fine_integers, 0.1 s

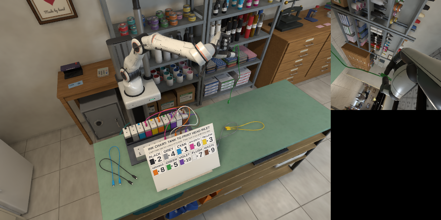R 531 520 1433, 17 94 -31, -98 18 -1, 0, tips 24 52 155, 26 79 157, 9 64 89, -14 62 79, -32 59 72. Base. Camera 1254 -116 1960, -66 20 -73, 36 93 -7
53094,52000,143288,-12844,15284,9241,0,2404,5192,15497,2639,7865,15725,899,6406,8884,-1414,6176,7915,-3154,5933,7179,0,0,0

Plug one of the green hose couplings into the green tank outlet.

53089,51852,143358,-12835,15276,9244,0,2662,6431,14884,2884,6670,15040,900,6393,8861,-1468,6191,7839,-3095,5979,7121,1,-17,0
